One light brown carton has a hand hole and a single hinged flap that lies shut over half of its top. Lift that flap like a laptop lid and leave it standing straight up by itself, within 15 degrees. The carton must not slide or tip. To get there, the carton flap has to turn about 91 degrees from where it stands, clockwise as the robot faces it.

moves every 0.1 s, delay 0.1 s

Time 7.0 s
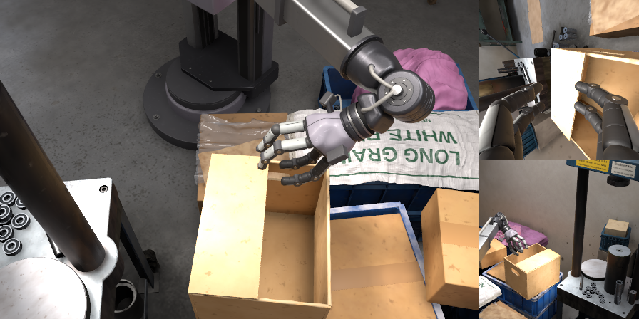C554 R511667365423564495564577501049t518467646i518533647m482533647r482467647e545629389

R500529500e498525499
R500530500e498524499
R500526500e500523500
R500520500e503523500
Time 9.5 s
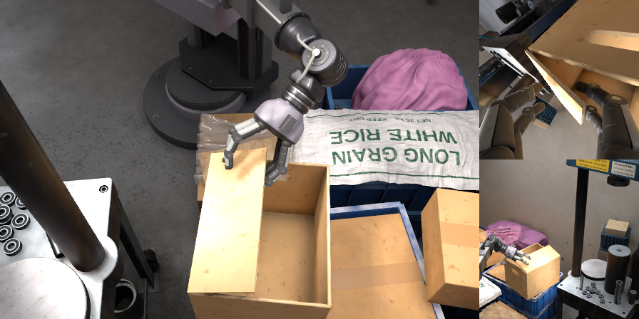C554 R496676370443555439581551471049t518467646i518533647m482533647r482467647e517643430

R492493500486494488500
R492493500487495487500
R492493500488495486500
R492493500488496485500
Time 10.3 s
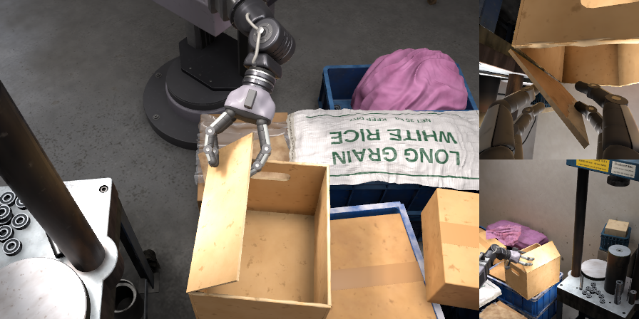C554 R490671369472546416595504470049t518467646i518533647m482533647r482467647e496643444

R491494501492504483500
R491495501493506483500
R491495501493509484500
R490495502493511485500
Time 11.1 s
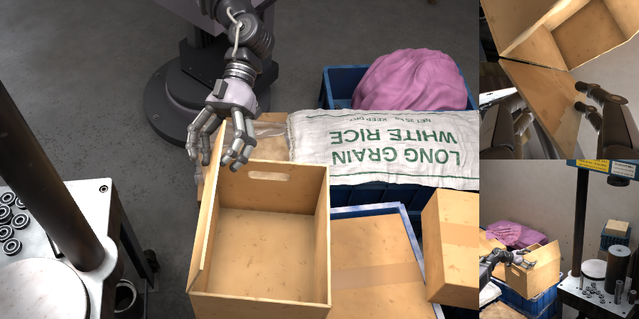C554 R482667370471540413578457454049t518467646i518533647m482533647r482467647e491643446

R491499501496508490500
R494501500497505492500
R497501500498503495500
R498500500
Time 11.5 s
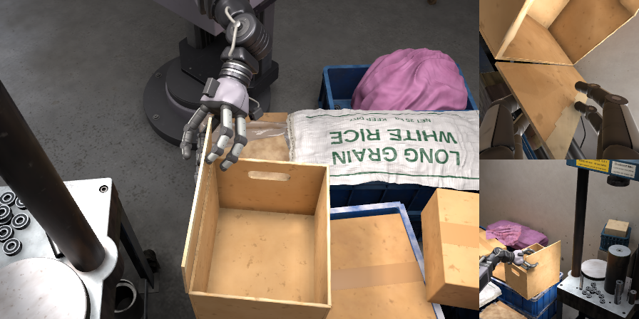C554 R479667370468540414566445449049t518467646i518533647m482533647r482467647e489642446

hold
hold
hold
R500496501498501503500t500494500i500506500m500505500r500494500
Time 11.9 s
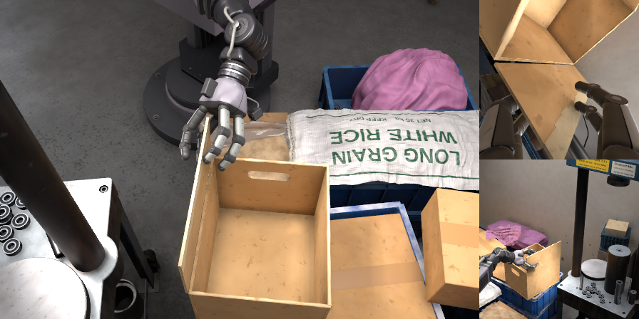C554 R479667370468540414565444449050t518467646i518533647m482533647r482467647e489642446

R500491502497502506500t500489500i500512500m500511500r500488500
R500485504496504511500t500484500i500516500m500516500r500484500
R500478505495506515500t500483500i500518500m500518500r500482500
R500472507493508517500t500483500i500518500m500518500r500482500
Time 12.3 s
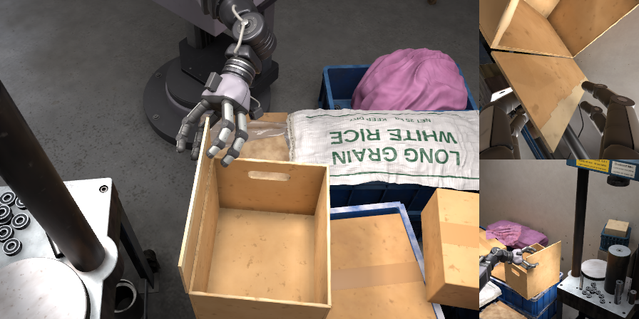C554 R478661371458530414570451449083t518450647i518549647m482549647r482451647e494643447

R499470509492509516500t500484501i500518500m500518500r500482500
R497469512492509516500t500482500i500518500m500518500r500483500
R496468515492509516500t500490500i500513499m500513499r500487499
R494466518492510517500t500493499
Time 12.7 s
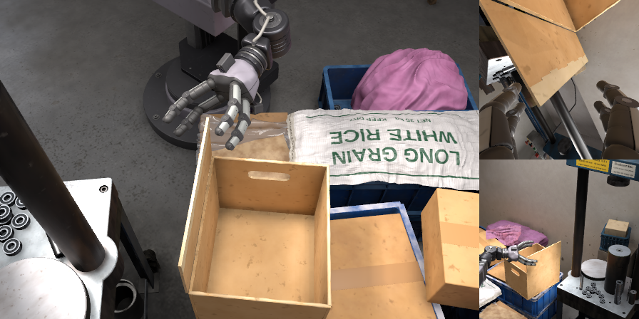C554 R477648376443509418574461445126t518429647i518572647m482572647r482429647e500643448

R493467519493509516500i500502500
R493474516494507512500m500501500r500499500
R495483512496505508500
R497491506498503505500
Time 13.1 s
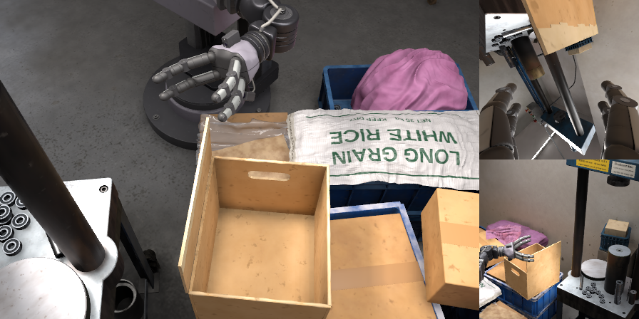C554 R474637383435492424574469440126t518426646i518574647m482574646r482426646e502642451

hold
hold
R501500500499500500500
hold
R500501500
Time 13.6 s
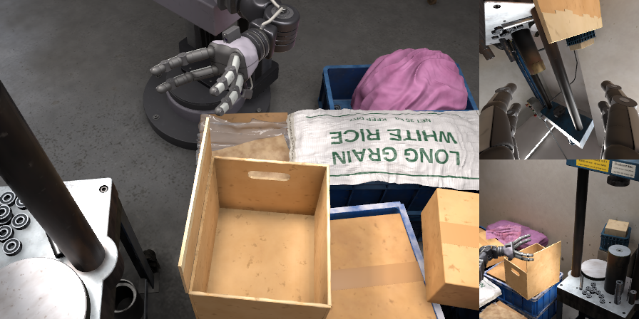C554 R474636383434490425574470439126t518426646i518574647m482574647r482426646e502642451

hold
hold
hold
hold
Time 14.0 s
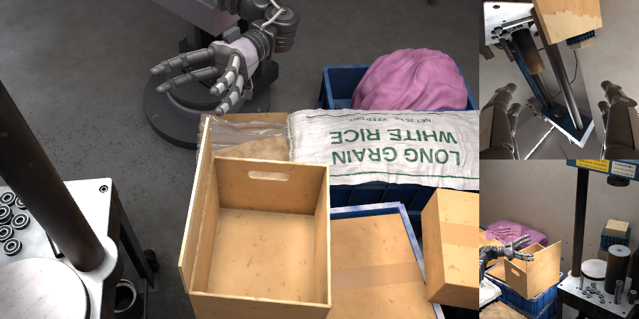C554 R474637383434490425574470439126t518426646i518574647m482574647r482426646e502643451

hold
hold
hold
hold
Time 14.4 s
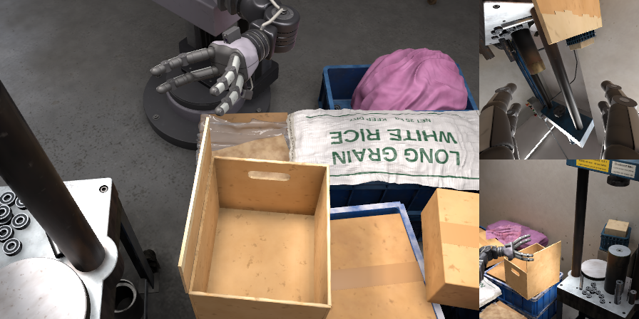C554 R474637383434490425574470439126t518426646i518574647m482574647r482426646e502643451

hold
hold
hold
hold
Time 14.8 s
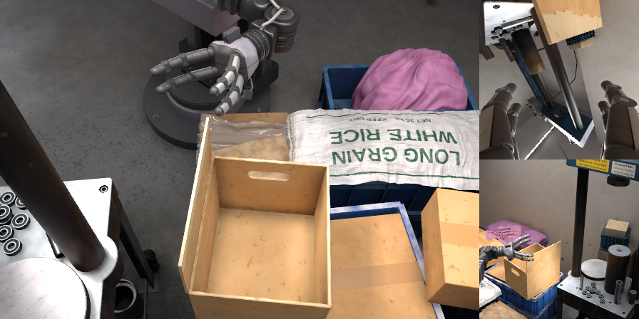C554 R474637383434490425574470439126t518426646i518574647m482574647r482426646e502643451

done
